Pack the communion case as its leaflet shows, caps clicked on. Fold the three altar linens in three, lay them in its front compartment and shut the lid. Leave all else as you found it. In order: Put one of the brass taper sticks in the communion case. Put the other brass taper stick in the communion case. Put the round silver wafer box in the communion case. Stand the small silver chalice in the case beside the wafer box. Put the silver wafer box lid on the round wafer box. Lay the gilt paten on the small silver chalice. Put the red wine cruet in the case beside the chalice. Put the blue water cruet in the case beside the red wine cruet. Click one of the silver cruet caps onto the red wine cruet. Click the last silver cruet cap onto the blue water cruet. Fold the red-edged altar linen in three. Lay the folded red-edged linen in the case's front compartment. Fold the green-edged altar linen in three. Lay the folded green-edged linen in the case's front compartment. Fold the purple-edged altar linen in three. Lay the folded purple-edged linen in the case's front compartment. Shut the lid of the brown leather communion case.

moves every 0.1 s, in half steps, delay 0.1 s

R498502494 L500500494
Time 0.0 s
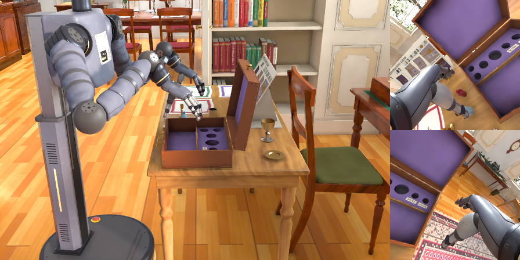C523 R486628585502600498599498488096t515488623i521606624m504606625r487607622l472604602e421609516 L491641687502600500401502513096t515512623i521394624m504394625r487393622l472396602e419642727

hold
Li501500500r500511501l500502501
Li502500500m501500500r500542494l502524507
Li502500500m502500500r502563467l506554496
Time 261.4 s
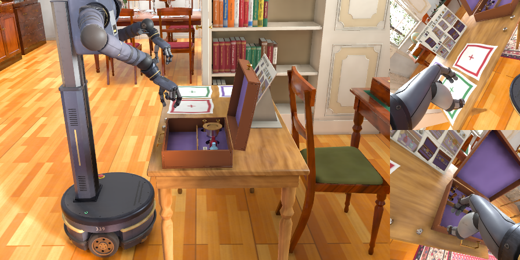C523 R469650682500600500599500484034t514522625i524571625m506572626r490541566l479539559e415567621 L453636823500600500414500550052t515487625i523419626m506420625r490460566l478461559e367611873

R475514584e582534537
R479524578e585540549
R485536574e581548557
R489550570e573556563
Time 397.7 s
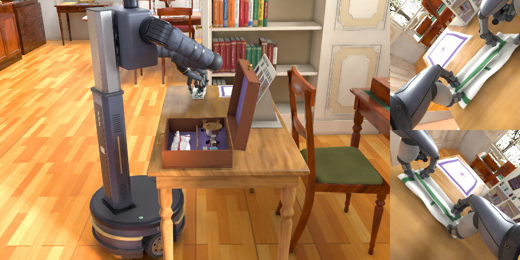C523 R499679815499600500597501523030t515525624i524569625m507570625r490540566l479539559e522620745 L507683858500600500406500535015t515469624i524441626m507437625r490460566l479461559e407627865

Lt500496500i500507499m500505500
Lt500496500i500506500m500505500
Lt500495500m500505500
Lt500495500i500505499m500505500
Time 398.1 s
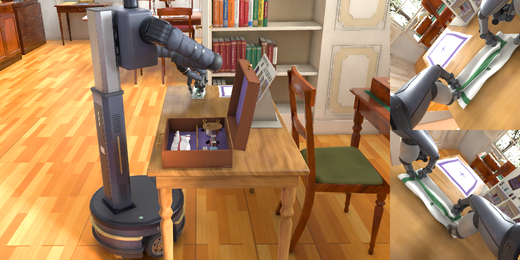C523 R499679815499600500597501523030t515525624i524569625m507570625r490540566l479539559e522620745 L507683858500600500406500535004t515464624i524448626m507443625r490460566l479461559e407627865

Lt500495500m500505500
Lt500494500m500505500
Lt500492499i499503499m500505500
Lt500494499m500506499
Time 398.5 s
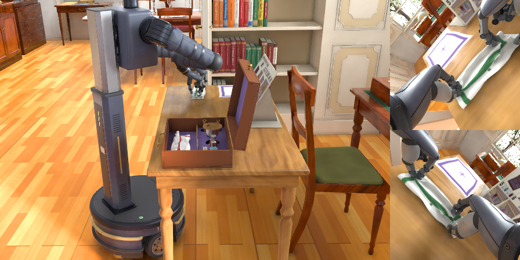C523 R499679815499600500597501523030t515525624i524569625m507570625r490540566l479539559e522620745 L507683858500600500406500535000t515462626i525450626m507447626r490460566l479461559e407627865

Lt500493497i498504498m499503498
Lt501488496i498506498m499505497r500499498l500500499
Lt501484494i497508497m499507496r500500497l501500497
Lr500500497
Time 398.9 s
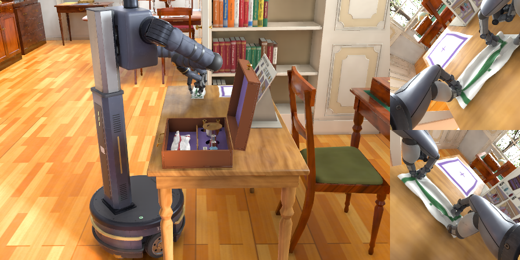C523 R499679815499600500597501523030t515525624i524569625m507570625r490540566l479539559e522620745 L507683858500600500406500535000t515462625i525451625m507448626r490460565l478461559e407627865

Lr500500497l501499497
Lm499506497r500500497
Lr500500497l500500498
Lr500500497l500500498
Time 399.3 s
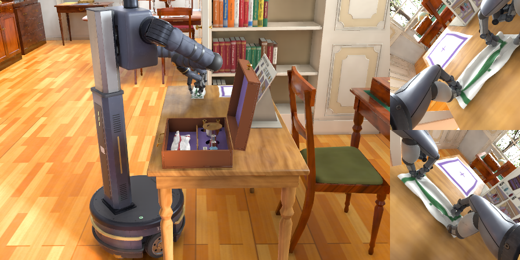C523 R499679815499600500597501523030t515525624i524569625m507570625r490540566l479539559e522620745 L507683858500600500406500535000t515462625i524451625m507449626r490460561l479460555e407627865

Ll500500498
Lr500499497l500499498
Ll500499498
hold
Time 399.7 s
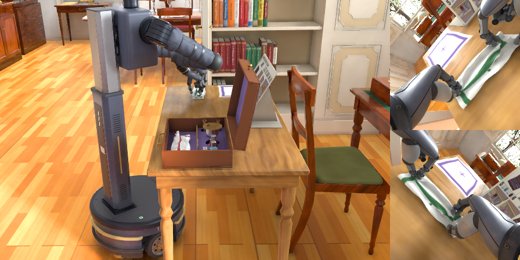C523 R499679815499600500597501523030t515525624i524569625m507570625r490540566l479539559e522620745 L507683858500600500406500535000t515462625i524451625m506449626r490459557l479459552e407627865

Lr500499499l500499499
hold
Lr499499499
Lr499499499
hold
Lr500499499
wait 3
L498498500
L496496500
L494494500
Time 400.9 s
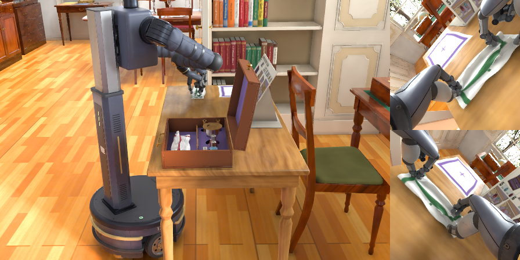C523 R499679815499600500597501523030t515525624i524569625m507570625r490540566l479539559e522620745 L507682858500600500406500535000t514462625i524451625m506449626r490457556l478458551e406627865

L492490500
L490488502
L488488500t502484495
L484490500
